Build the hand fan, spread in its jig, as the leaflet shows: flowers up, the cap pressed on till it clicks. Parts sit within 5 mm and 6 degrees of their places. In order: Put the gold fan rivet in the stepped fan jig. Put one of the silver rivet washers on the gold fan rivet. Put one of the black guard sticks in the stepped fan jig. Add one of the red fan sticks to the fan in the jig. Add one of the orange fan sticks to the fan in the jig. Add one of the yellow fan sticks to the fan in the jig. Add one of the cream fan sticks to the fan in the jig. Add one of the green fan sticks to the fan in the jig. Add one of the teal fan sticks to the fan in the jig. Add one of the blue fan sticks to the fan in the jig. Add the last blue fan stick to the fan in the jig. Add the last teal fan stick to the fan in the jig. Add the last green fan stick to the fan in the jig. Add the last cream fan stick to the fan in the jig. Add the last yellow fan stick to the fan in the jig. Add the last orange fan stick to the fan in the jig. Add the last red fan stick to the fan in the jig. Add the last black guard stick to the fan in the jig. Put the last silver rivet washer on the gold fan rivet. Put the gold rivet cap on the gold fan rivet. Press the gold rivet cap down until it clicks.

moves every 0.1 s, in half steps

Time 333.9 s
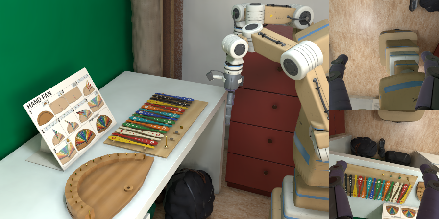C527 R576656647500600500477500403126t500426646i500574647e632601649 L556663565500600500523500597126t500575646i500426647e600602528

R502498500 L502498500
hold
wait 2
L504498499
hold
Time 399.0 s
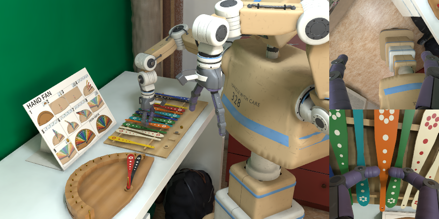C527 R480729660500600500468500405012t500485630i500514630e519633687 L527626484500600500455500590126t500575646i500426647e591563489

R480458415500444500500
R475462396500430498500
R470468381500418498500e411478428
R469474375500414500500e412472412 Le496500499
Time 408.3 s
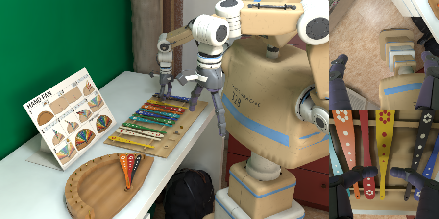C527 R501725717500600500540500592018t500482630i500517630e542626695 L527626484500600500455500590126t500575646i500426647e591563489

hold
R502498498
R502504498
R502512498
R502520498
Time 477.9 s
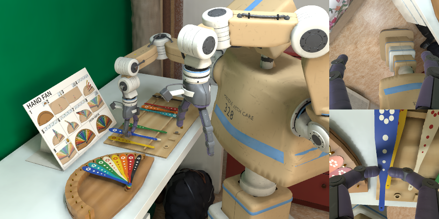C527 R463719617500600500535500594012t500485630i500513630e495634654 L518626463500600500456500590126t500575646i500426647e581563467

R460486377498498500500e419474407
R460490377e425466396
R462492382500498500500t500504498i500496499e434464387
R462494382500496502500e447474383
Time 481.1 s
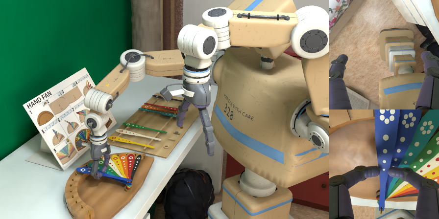C527 R442724556500600500531500595012t500486630i500514631e473631594 L518626463500600500456500590126t500575646i500426647e581563467

R504508501
R504508501
R504506501
R502502498
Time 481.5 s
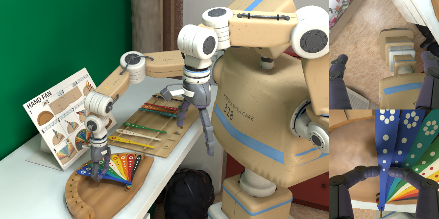C527 R442727556500600500531500595012t500486630i500514631e473633594 L518626463500600500456500590126t500575646i500426647e581563467

hold
R504498501
hold
hold
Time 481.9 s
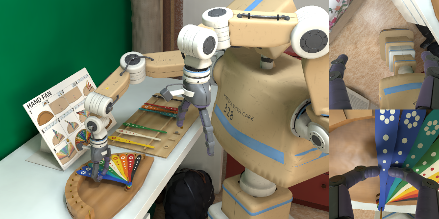C527 R442727556500600500531500595012t500486630i500514631e473633594 L518626463500600500456500590126t500575646i500426647e581563467

hold
Rt500503498i500496499
Rt500501499i500499499
Rt500499500i500501500
Rt500497500i500503500
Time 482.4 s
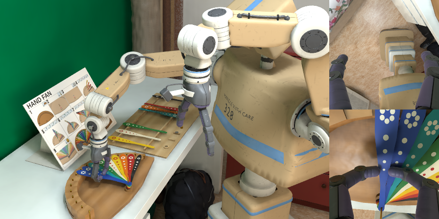C527 R442727556500600500531500595013t500485630i500514631e473633594 L518626463500600500456500590126t500575646i500426647e581563467

Rt500496500i500504500
hold
Rt500499500
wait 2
R502492500
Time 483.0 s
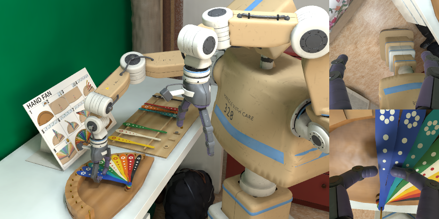C527 R442727556500600500531500595019t500482630i500518631e473633594 L518626463500600500456500590126t500575646i500426647e581563467

R504486501
R507478509500506500500
R512474524500516500500
R522476550500534500500
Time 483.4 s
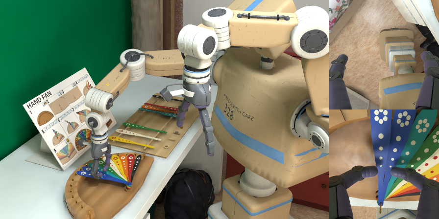C527 R443723558500600500536500593019t500482630i500518631e472631598 L518626463500600500456500590126t500575646i500426647e581563467

R530478574500550500500e500484581
R538484596500564500500e507486599
R546492611500576498500e517494611
R549496618500580498500e529508615
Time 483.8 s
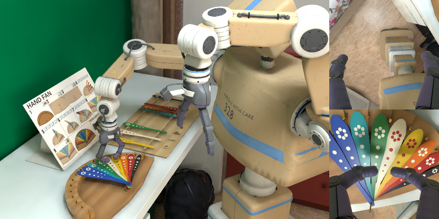C527 R450721577499600500573501568019t500482630i500518631e475628620 L518626463500600500456500590126t500575646i500426647e581562467

R550496622500582498500e543510617
R546498620500582498500
R548500622500582498500
R548500622500582498500
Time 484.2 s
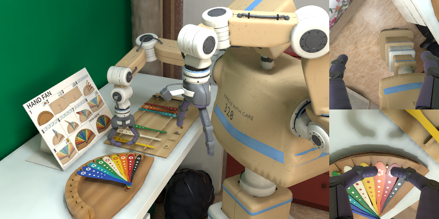C527 R460721603499600499599501514019t500482630i500518631e487630645 L518626463500600500456500590126t500575646i500426647e581563467

R548500620502582498500
R549500618502582498500
R548500622500584500500
R546500620500580500500
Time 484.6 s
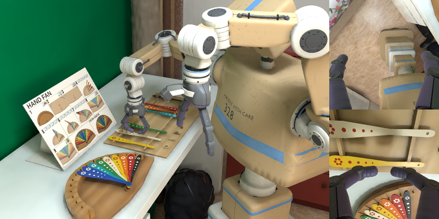C527 R470721630500600500589500454019t500482630i500518631e506632663 L518626463500600500456500590126t500575646i500426647e581563467

R548498620500580498500
R550498620502584498500
R548498620502582500500e578482528 Le496502501
R547498618502580500500e568476520
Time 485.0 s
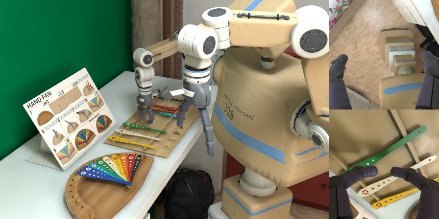C527 R480722656500600499546499411019t500482630i500518631e526631672 L518626463500600500456500590126t500575646i500426647e581563467

R545498615502578500500e553476511
R546502611502576500500e543482508
R543506605502570500500
R537508592502562500500
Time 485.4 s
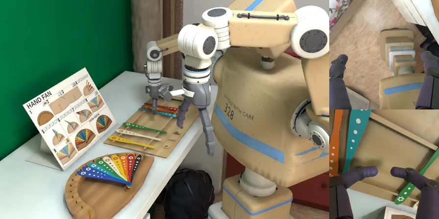C527 R489723680500600500491500400019t500482630i500518631e536628674 L518626463500600500456500590126t500575646i500426647e581563467

R531508576502552500500
R523506553502538500500
R516502535502524500500
R507498516502512500500
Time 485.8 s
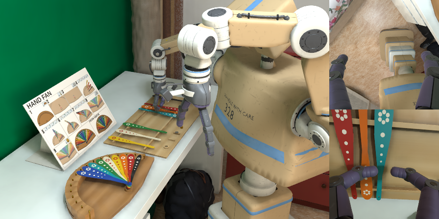C527 R494725692500600500462500408019t500482630i500518631e537628674 L518626463500600500456500590126t500575646i500426647e581563467

hold
hold
hold
R502496500
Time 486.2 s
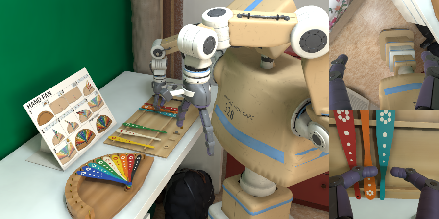C527 R494725693500600500460501408019t500482630i500518631e537628674 L518626463500600500456500590126t500575646i500426647e581563467

R502500500
R502506498
R502514498
R502518498
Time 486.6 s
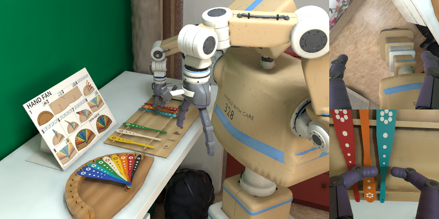C527 R494728693501600500460501408019t500482630i500518631e537629674 L518626463500600500456500590126t500575646i500426647e581563467

R502520498500500502500
R502518498
R502516498
R502510498
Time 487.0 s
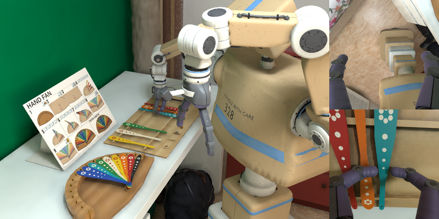C527 R494732693500600500460500408019t500482630i500518631e535630674 L518626463500600500456500590126t500575646i500426647e581563467

R502506498
R502500500
hold
hold
R501498496t500505501i500495500
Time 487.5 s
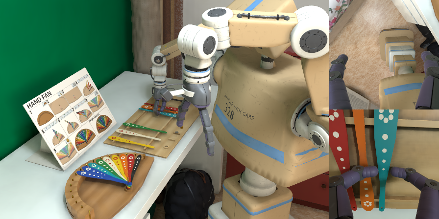C527 R494733693500600500460500408019t500482630i500518631e535631674 L518626463500600500456500590126t500575646i500426647e581563467

R499500492
R499500492t500505500i500495500
R501500494t500499499i500499499
R501500496t500501498i500496497
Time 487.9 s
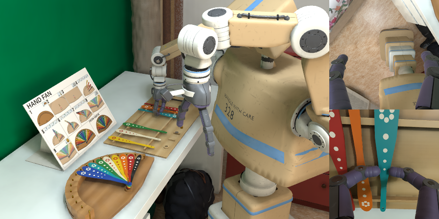C527 R494733692500600501460500408013t500486630i500515631e534631674 L518626463500600500456500590126t500575646i500426647e581563467

R501498496t500502498i500495497
R502492498
R503486496500498500500i500497499
R498476486500490500500i500496499
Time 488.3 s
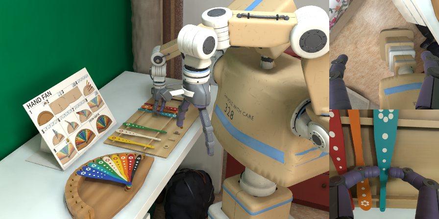C527 R493732692500600500461500408012t500485629i500514630e535630674 L518626463500600500456500590126t500575646i500426647e581563467

R493468470500480500500t500503499
R483462448500464500500e502492500
R475460425498448500500e496496499
R466466403498432500500
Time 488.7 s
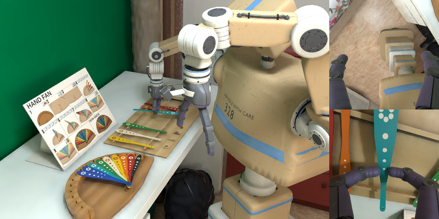C527 R489725681499600500486500401011t500486629i500514630e536628674 L518626463500600500456500590126t500575646i500426647e581563467

R460476390500422498500
R456484381500414500500
R456490377498412500500
R458494379498414500500
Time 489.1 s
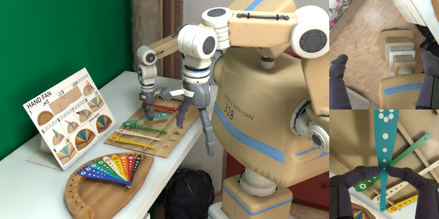C527 R480722656500600500546501411011t500486629i500514630e525628672 L518626463500600500456500590126t500575646i500426647e581563467

R460494381498416500500
R456488379500414500500
R458484379500416500500
R458484381498416500500
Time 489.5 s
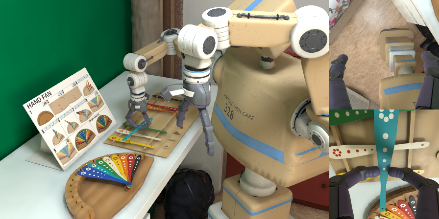C527 R470720631500600500589500455011t500486629i500514630e507632663 L518626463500600500456500590126t500575646i500426647e581563467

R458482379498414500500e407512429
R458484377500414500500e409496417
R456484379500416502500e413480406
R458488381500416502500e420466397
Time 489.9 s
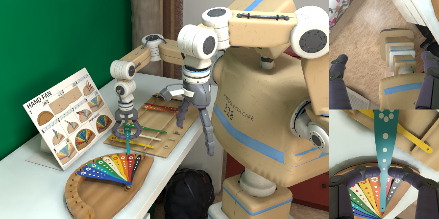C527 R461717605500600500598500518011t500486629i500513630e488632646 L518626463500600500456500590126t500575646i500426647e581563467

R458492381500414500500e433458385
R457494383500414500500e442466380
R459496387498418502500
R461500386498418502500
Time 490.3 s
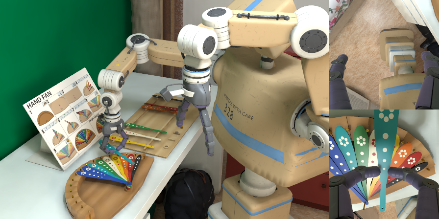C527 R451717580501600500569499573011t500486629i500513630e475625621 L518626463500600500456500590126t500575646i500426647e581563467

R464502392500424502500
R468502405498434502500
R475502425498446502500
R483500446500460502500
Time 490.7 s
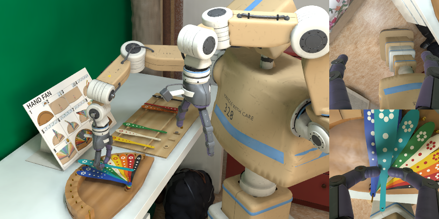C527 R443718559501600500526500597011t500486629i500513630e473625599 L518626463500600500456500590126t500575646i500426647e581563467

R491498468500476502500
R499498484498488502500
hold
R502498500500500502500
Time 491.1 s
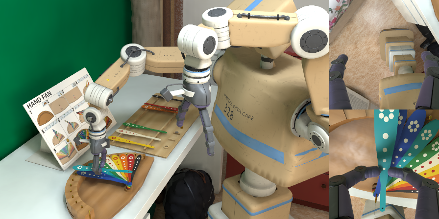C527 R442718555500600500514500599011t500486629i500513630e473625594 L518626463500600500456500590126t500575646i500426647e581563467

hold
hold
R505498497
R503500492500502500500
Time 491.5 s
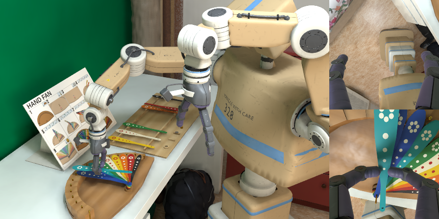C527 R442718555500600500514500599011t500486629i500513630e473626593 L518626463500600500456500590126t500575646i500426647e581563467

R502500490
R502502490
R502502490500502500500
R504502490
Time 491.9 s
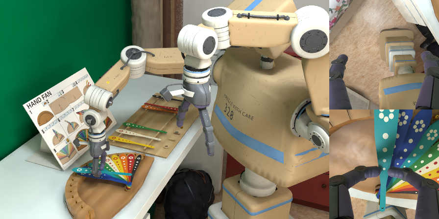C527 R441719552500600500516500599011t500486629i500513630e473627591 L518626463500600500456500590126t500575646i500426647e581563467

R504502490
R503502494
R502502498
R502504500
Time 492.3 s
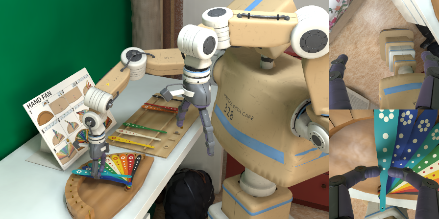C527 R441720551500600500516500599011t500486629i500513630e473627589 L518626463500600500456500590126t500575646i500426647e581563467

R502506500
R504506501
R504508501
R504508501
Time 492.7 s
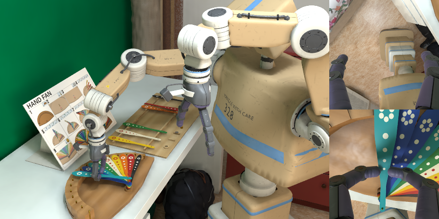C527 R441723551500600500516500599011t500486629i500513630e473629589 L518626463500600500456500590126t500575646i500426647e581563467

R504508501
R502508500
R502508500
R504506501
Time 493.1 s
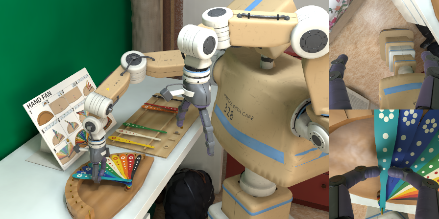C527 R441725551500600500516500599011t500486629i500513630e474630588 L518626463500600500456500590126t500575646i500426647e581563467

R504506501
hold
hold
hold
Rt500501500i500497499
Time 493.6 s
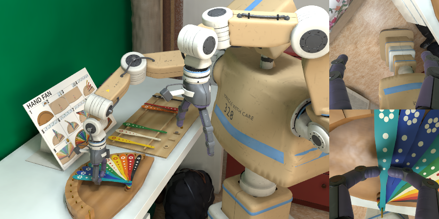C527 R441726551500600500516500599011t500486629i500513630e474631588 L518626463500600500456500590126t500575646i500426647e581563467

Rt500499500i500499500
Rt500498500i500502500
Rt500497500i500504500
hold
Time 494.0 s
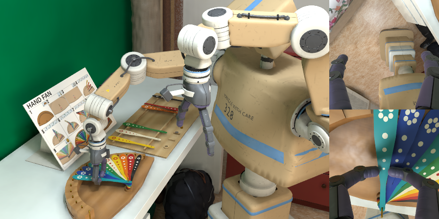C527 R441726551500600500516500599014t500484630i500515630e474631588 L518626463500600500456500590126t500575646i500426647e581563467

hold
Rt500499500
hold
R502494500
R502490500
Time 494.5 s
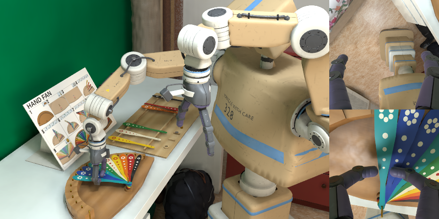C527 R441726551500600500516500599018t500482630i500517630e474631588 L518626463500600500456500590126t500575646i500426647e581563467

R505482507502502500500
R511476520
R519474544500502500500
R526476572500504500500
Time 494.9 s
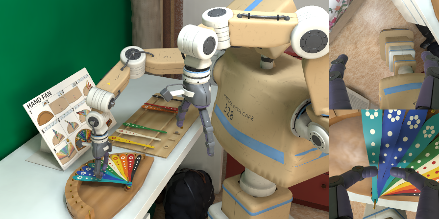C527 R444722558500600500517500598018t500482630i500517630e473628595 L518626462500600500456500590126t500575646i500426647e581563467

R534480599500508500500
R539490616500508498500
R543496625500508498500
R545496630502508498500
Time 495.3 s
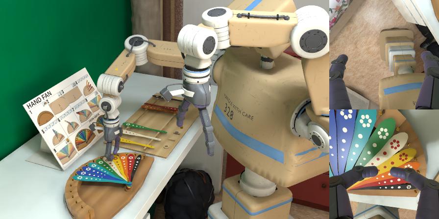C527 R452720583499600500523500597018t500482630i500517630e475625621 L518626463500600500456500590126t500575646i500426647e581563467

R543496627502508498500
R543500625500510500500
R543502625500510500500
R543502627500508498500
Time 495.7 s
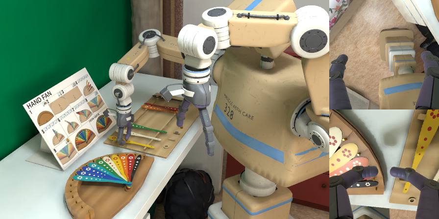C527 R460721610499600500530500595018t500482630i500517630e488627646 L518626463500600500456500590126t500575646i500426647e581563467

R543502625502508498500
R544504623502508500500
R542504621502508500500
R539508614500508498500
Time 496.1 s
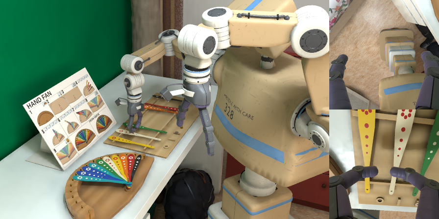C527 R469722637500600500535500594018t500482630i500517630e507632664 L518626463500600500456500590126t500575646i500426647e581563467

R536510606502508498500
R533508593502506500500
R525506569502504500500e540496517
R516504547502504500500e519488509
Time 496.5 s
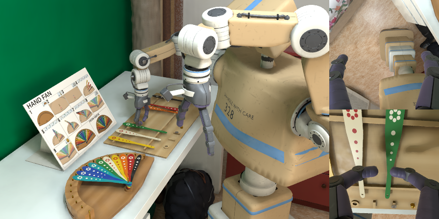C527 R475724655500600500539500592018t500482630i500517630e520635670 L518626463500600500456500590126t500575646i500426647e581563467

R510500526
R505498509
hold
hold
hold
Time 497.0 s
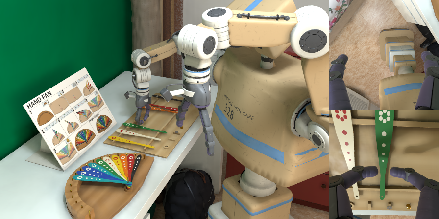C527 R475725657500600501540499592018t500482630i500517630e522633670 L518626463500600500456500590126t500575646i500426647e581563467

R502504498
R502510498
R500518498
R500520498
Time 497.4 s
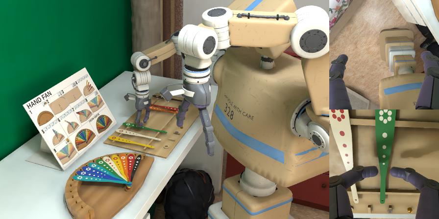C527 R475728657500600501540499592018t500482630i500517630e521634670 L518626463500600500456500590126t500575646i500426647e581563467

R502520498
R502518500
R502514500
R502508498
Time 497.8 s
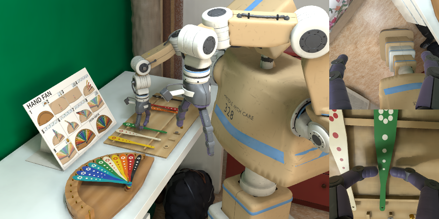C527 R475733657500600501540499592018t500482630i500517630e519634669 L518626463500600500456500590126t500575646i500426647e581563467

hold
hold
hold
Rt500505500i500495500
hold
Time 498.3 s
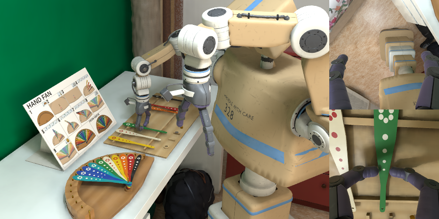C527 R475733657500600501540499592014t500485630i500515630e519634669 L518626463500600500456500590126t500575646i500426647e581563467

Ri500495500
Rt500499500i500499499
Rt500501498i500496497
Rt500502498i500495497
Rt500503499
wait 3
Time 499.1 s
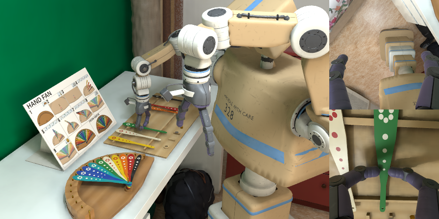C527 R475733657500600501540499592012t500485630i500514630e519634669 L518626463500600500456500590126t500575646i500426647e581563467

R502496498
R502490498
R499480492500498500500
R496468477500496502500
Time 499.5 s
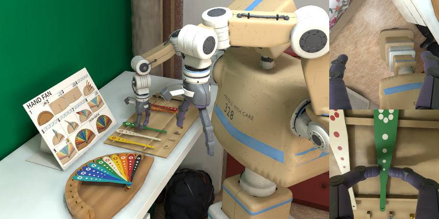C527 R475731656500600501539499592012t500485630i500514630e519634669 L518626463500600500456500590126t500575646i500426647e581563467

R486460451500494500500
R478458425500492500500
R470458401500490500500
R465464386500488500500
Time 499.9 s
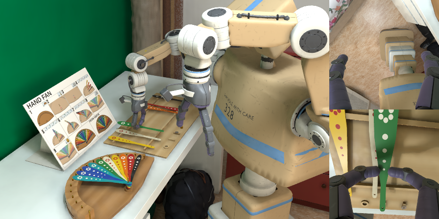C527 R470723642499600501534500594012t500485630i500514630e512633667 L518626463500600500456500590126t500575646i500426647e581563467

R461470375500484498500
R461476373498484498500
R462478370498486500500e407484419
R462482370500486500500e413476406
